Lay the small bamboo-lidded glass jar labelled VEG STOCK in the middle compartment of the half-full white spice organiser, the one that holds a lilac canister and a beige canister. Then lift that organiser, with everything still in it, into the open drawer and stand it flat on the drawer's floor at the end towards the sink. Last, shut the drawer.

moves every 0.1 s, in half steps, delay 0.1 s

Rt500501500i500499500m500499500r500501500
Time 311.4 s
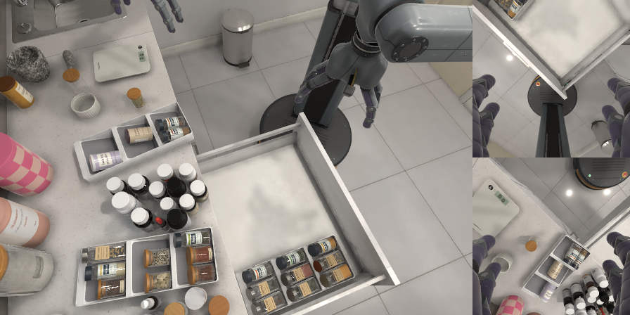C565 R439631422500600500591500458151t522413676i522587676m478587676r478413676e473581522 L562641352500600500409500542151t522588676i522412676m478412676r478588676e668582348

R500502500502496501500t500509500i500491500m500491500r500509500 L506510505499504502500
R500506500502488501500t500512500i500488500m500488500r500512500 L516528513496508503500
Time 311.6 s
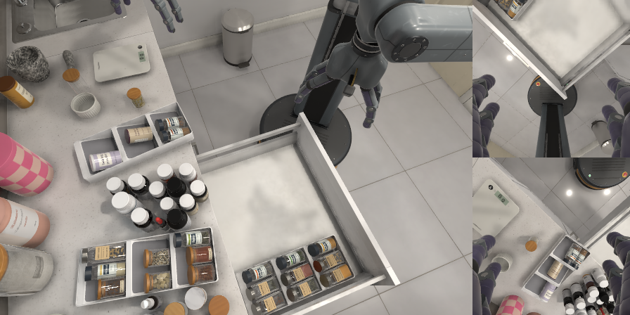C565 R439631422500600500591500458151t522414676i522586676m478586676r478414676e473581522 L562641352500600500410500543151t522588676i522412676m478412676r478588676e668582348

R499512497504478500500t500511500i500489500m500489500r500511500 L530554520496516504500
R499518497508468502500t500507499i500490499m500490499r500510499 L543576530494524508500
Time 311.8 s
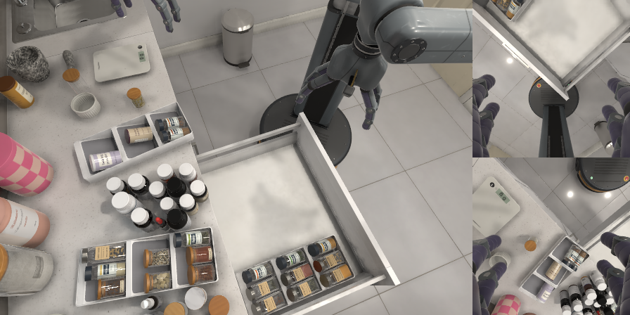C565 R438632422500600501593501464134t522423676i522577676m478577676r478423676e472582521 L564646354499600498411500546151t522588676i522412676m478412676r478588676e670583349

R497524496512456504500t500505500i500489500m500489500r500511500 L552594535490528511500
R496528496514444503500t500505500i500489500m500489500r500511500 L556602539490530511500
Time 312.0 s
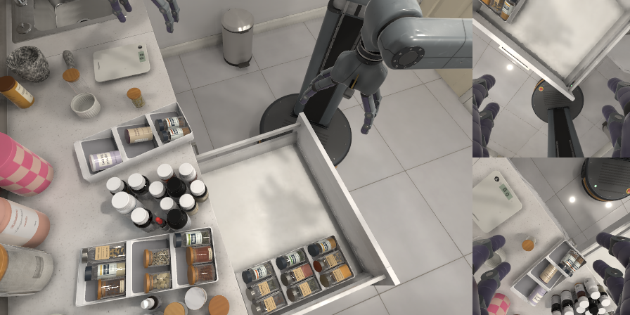C565 R438634422499600504597502477123t522428676i522570676m478570676r478430676e471584519 L569655357495600496417498555151t522588676i522412676m478412676r478588676e676587349

R496536496516436504500t500507500i500488500m500488500r500512500 L559604543490532511500
R494540495516430504500t500508500i500489500m500489500r500511500 L559606543490534511500e572530530
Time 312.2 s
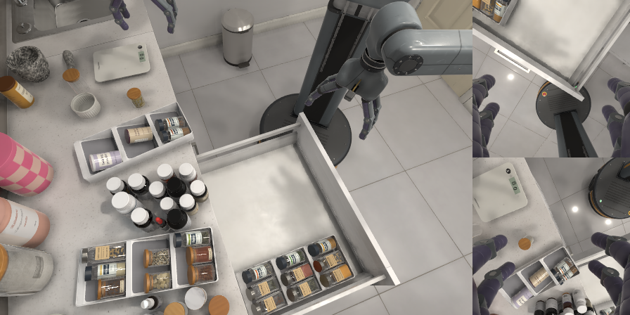C565 R437638422496600509600504500113t522431676i522563676m478563676r478437676e470588517 L575666362490599493424497565151t522588676i522412676m478412676r478588676e684591351

R494542495518428504500t500508500i500496500m500496500r500504500 L557606542492532512500
R496542496519428507500t500508500i500496500m500496500r500504500 L557604542492532512500
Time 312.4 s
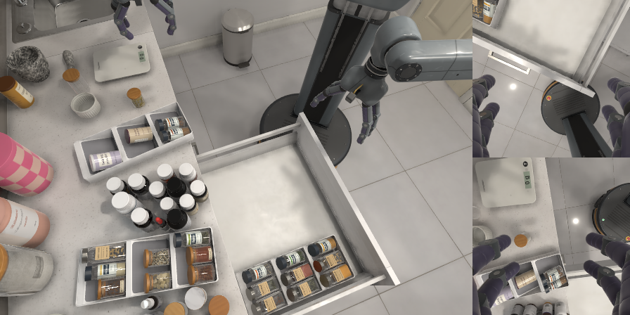C565 R436642421492599514596504527101t522436676i522557676m478557676r478443676e469592514 L581678366485598490433497574151t522588676i522412676m478412676r478588676e693595354

R494546495518428513500t500509500 L555608541490532511500
R492548494516428517500t500501500i500493500m500493500r500507500 L549610536490530511500
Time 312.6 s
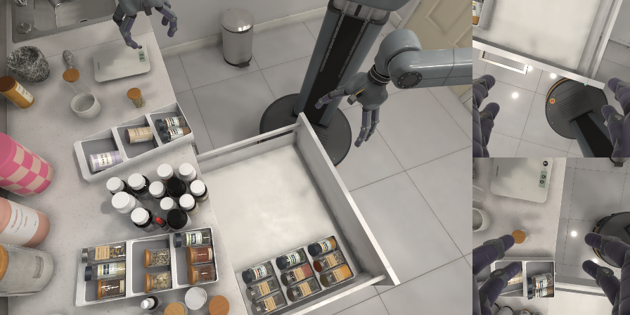C565 R435647421485597518585504553095t522442676i522556676m478556676r478444676e468595512 L587690371480597489443497582151t522588676i522412676m478412676r478588676e700598358

R492550494514430521500t500507500i500481499m500481499r500519499 L536610527493526510500
R489554495514430525500t500499500i500498500m500498500r500502500 L519608516494520508500e505526507
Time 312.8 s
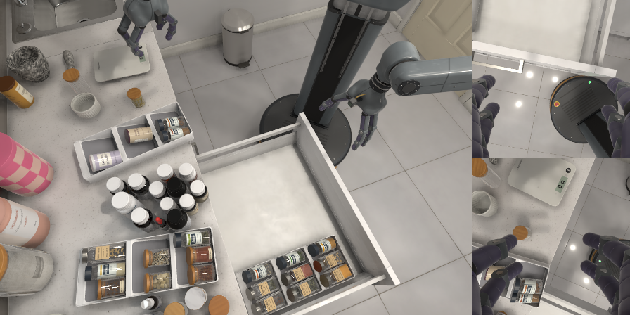C565 R434653420473595518567505574088t522444676i522551676m478551676r478449676e468595513 L592702374475596489452498588151t522588676i522412676m478412676r478588676e706602362

R486558493512430529500t500502500i500506500m500506500r500494500 L506604505495516506500
R484560492509432531500m500510500r500490500 L496600498496514504500
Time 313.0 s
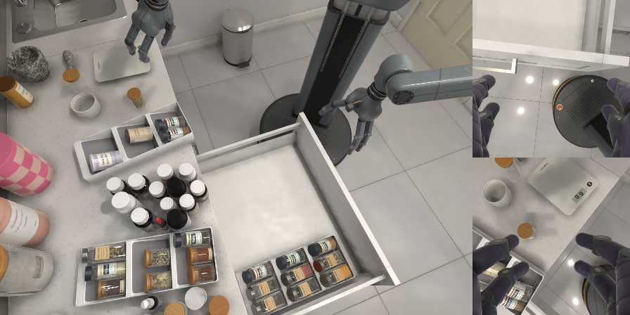C565 R432659420459590514544506589081t522446676i522546676m478546676r478454676e469592515 L594714376471595488459499591151t522588676i522412676m478412676r478588676e707605363

R485560495508434533500 L495584497496510503500
R486560497505434534500 L495558497498506504500
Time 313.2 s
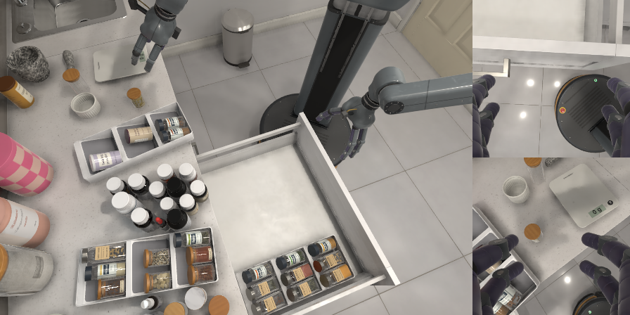C565 R430665418446584506520506598087t522446676i522553676m478552676r478447676e470587517 L593725375469594489464500593151t522588676i522412676m478412676r478588676e704609362

R484560496504438531500 L499530497
R479560494504446529500 L501510498
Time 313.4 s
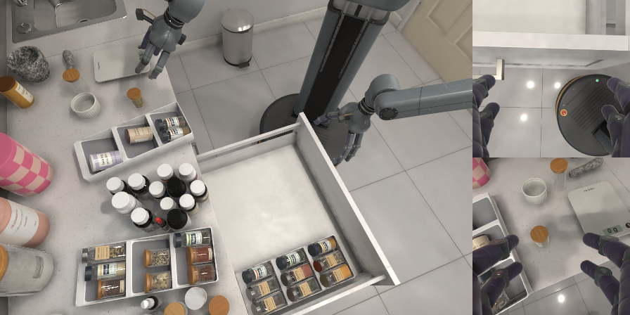C565 R428672417436577493494504600088t522446676i522554676m478553676r478447676e472582520 L592730375468594489466500594151t522588676i522412676m478412676r478588676e702612362

R468564488499456524500
R456570485496466521500
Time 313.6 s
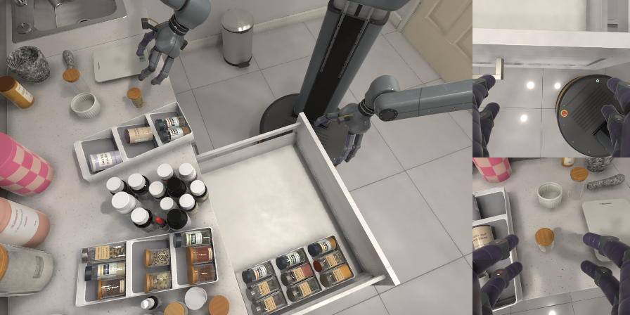C565 R425678416431570482475500597088t522446676i522554676m478553676r478447676e472579520 L593731375468594489466500594151t522588676i522412676m478412676r478588676e702613362

R456564485495476515500
R468548488496486509500
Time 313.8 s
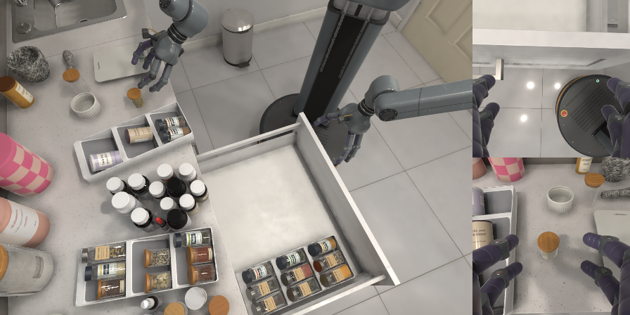C565 R420685414429565473464499593088t522446676i522554676m478553676r478447676e472581520 L592731375468594489466500594151t522588676i522412676m478412676r478588676e702613362

R481524493496494504500
R494506499496498503500
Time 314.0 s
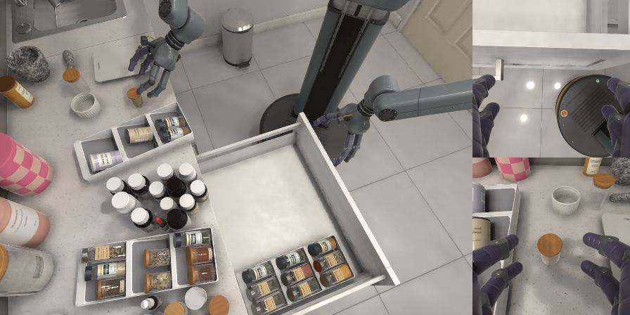C565 R417690412428563469460499592088t522446676i522554676m478553676r478447676e471585519 L592731375468594489465500594151t522588676i522412676m478412676r478588676e702613362

hold
hold
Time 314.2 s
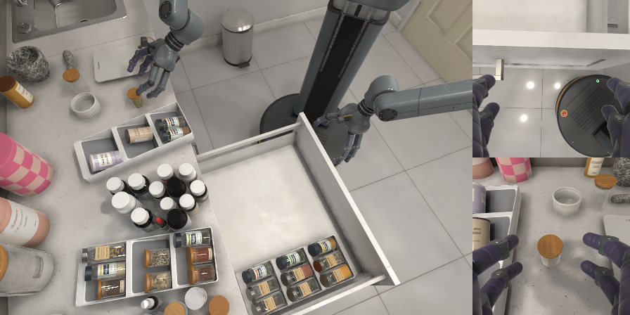C565 R416690412428562468459500591088t522446676i522554676m478553676r478447676e471585519 L592731375468594489465500594151t522588676i522412676m478412676r478588676e702613362

R498502499t500501500i500499500m500499500r500501500
R489510495t500509500i500491500m500491500r500509500
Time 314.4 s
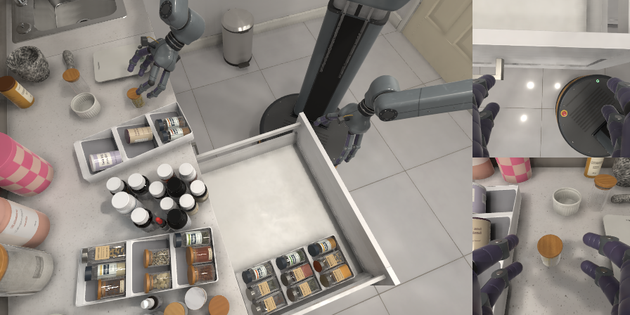C565 R416690412428562468459500591088t522446676i522554676m478553676r478447676e471585519 L592731375468594489465500594151t522588676i522412676m478412676r478588676e702613362

R482518491t500512500i500488500m500488500r500512500
R475526487t500501500i500499500m500499500r500501500
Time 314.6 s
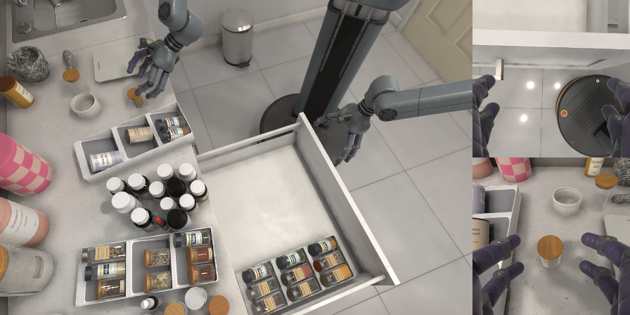C565 R415691412428562468459500591078t522452676i522549676m478549676r478451676e471586518 L592731375468594489465500594151t522588676i522412676m478412676r478588676e702613362

R471530486t500504499i500493499m500493499r500507499
R471530486t500504500i500496500m500496500r500504500
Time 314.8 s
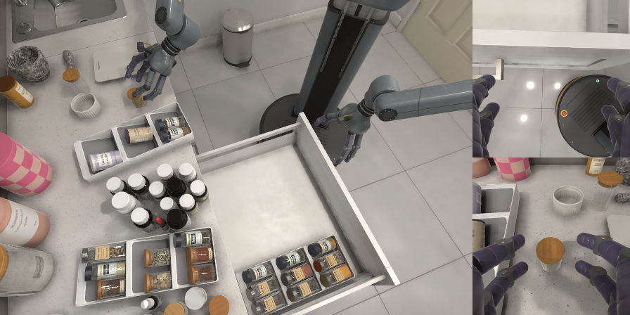C565 R412694410428562468459500591073t522454676i522546676m478546676r478454676e470590517 L592731375468594489465500594151t522588676i522412676m478412676r478588676e702613362

R475524487t500505500i500493500m500493500r500507500
R480518490t500511499i500486498m500486498r500514498
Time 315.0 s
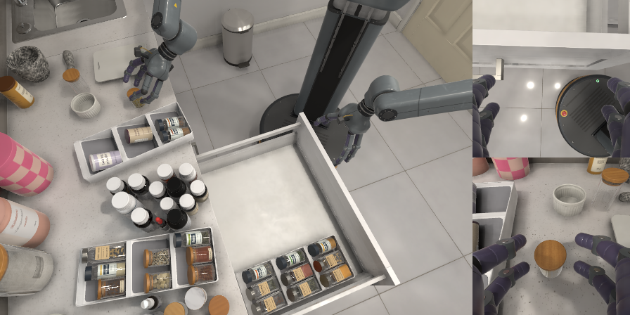C565 R409698409428562468460500591065t522458676i522542676m478542675r478458675e470594516 L592731375468594489465500594151t522588676i522412676m478412676r478588676e702613362

R484512492t500503500i500496500m500496500r500504500
R491506496t500499501i500503501m500503501r500497501
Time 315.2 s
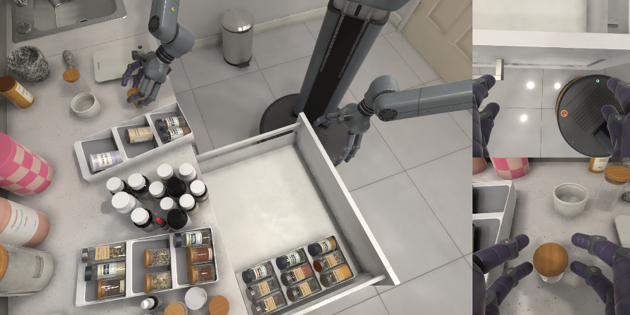C565 R407700408428562468459500591052t522463675i522535675m478534675r478466675e469597515 L592731375468594489465500594151t522588676i522412676m478412676r478588676e702613362

Rt500495500i500507501
Rt500497500
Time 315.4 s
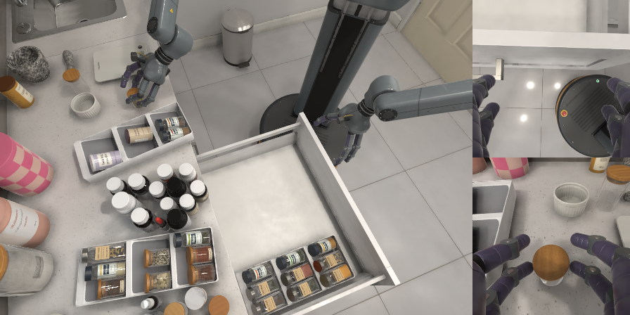C565 R406700407428562468459500591057t522461676i522538676m478538676r478462676e469598515 L592731375468594489465500594151t522588676i522412676m478412676r478588676e702613362

Rt500510500i500490500m500490500r500510500
Rt500512500i500488500m500488500r500512500
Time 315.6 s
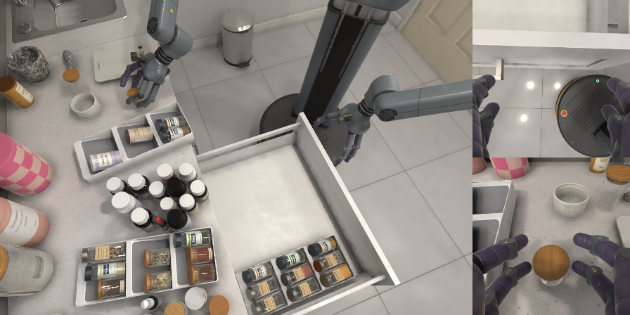C565 R406700407428562468459500591061t522460676i522540676m478540676r478460676e469598515 L592731375468594489465500594151t522588676i522412676m478412676r478588676e702613362

Rt500512500i500488500m500488500r500512500
Rt500503499i500496499m500496499r500504499
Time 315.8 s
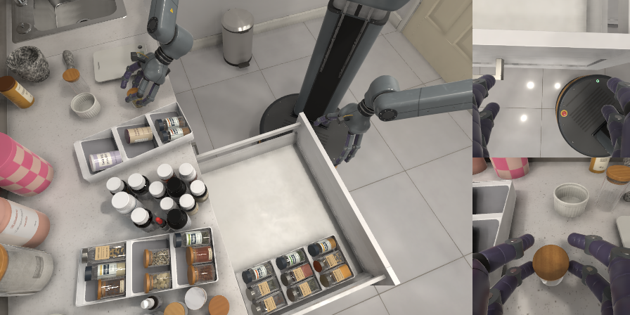C565 R406700407428562468459500591041t522470676i522531676m478531676r478469676e469598515 L592731375468594489465500594151t522588676i522412676m478412676r478588676e702613362

Rt500504498i500493497m500490497r500510497
Rt500508497i500486495m500483494r500518494
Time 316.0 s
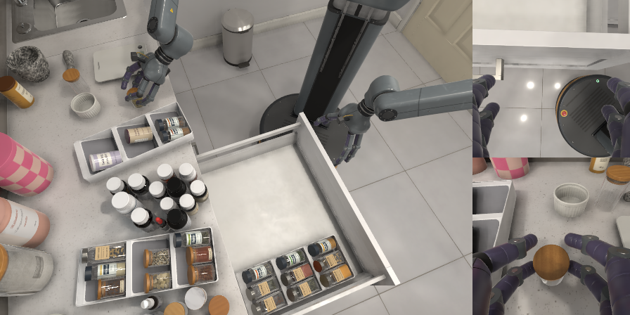C565 R406700407428562468459500591036t522472675i522528675m478530676r478469676e469598515 L592731375468594489465500594151t522588676i522412676m478412676r478588676e702613362

Rt500511497i500484495m500479493r500521493
Rt500508497
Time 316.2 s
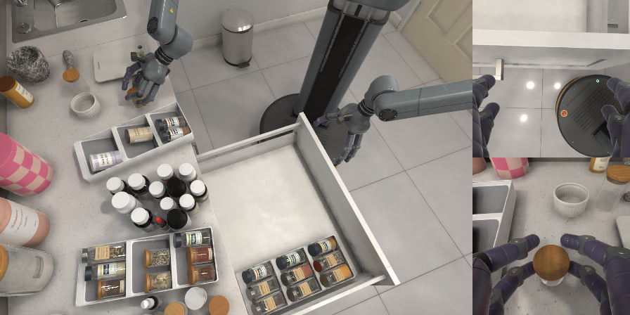C565 R406700407428562468459500591022t522478673i522519672m478529676r478471676e469598515 L592731375468594489465500594151t522588676i522412676m478412676r478588676e702613362

Ri500495498
Rt500499501i500501501m500483495r500517495
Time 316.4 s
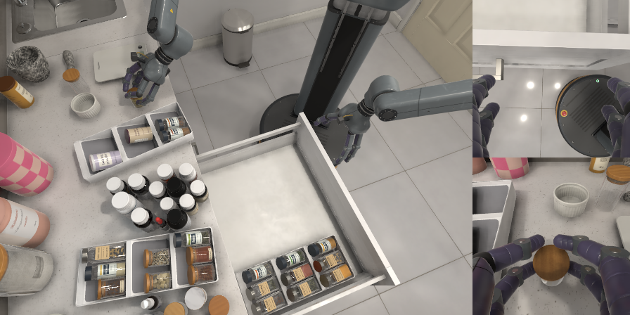C565 R406700407428562468459500591009t522483672i522512670m478529676r478471676e469598515 L592731375468594489465500594151t522588676i522412676m478412676r478588676e702613362

Rt500496502i500505502m500485496r500515496
Rt500495501i500506502m500487496r500514496
Rt500496501i500506502m500488497r500512497
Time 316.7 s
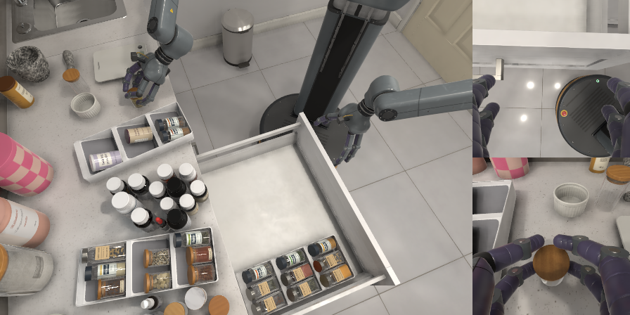C565 R406700407428562468459500591012t522482673i522513671m478529676r478471676e469598515 L592731375468594489465500594151t522588676i522412676m478412676r478588676e702613362

Rt500497501m500489497r500511497
Rt500502499i500498499m500484495r500517495
